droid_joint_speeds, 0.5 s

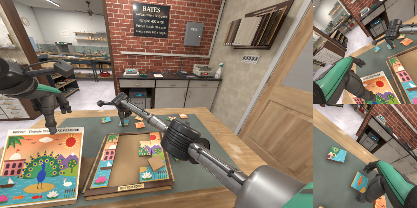R joints 80 -1 -56 38 26 -69 49, 728 -54 44, -1 1 -100, 97 -24 -1, 72, tips 15 3 124, 24 91 126, 7 90 125, -9 40 66, -22 39 59. L joints 98 49 -65 113 67 -95 58, 514 148 249, -1 0 -100, -100 0 1, 94, tips 15 8 124, 23 -102 125, 7 -101 125, -10 -40 66, -21 -39 59. Torso joints 235. Base. Camera 148 -34 465, 82 -34 -47, -36 -93 5

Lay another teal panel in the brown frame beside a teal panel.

[-0.05, -0.01, -0.02, -0.03, -0.03, 0.08, 0.01, 0.31, 0.000, 0.009, 0.000, 0.000, -0.006, 0.000, 0.000, -0.004, 0.000, -0.002, 0.000, 0.000, 0.000, 0.000, 0.000, 0.00, 0.00, 0.00, 0.00, 0.00, 0.00, 0.00, 0.02, 0.000, 0.000, 0.000, 0.000, 0.000, 0.000, 0.000, 0.000, 0.000, 0.000, 0.000, 0.000, 0.000, 0.000, 0.000, 0.000, 0.000, 0.000, 0.000]
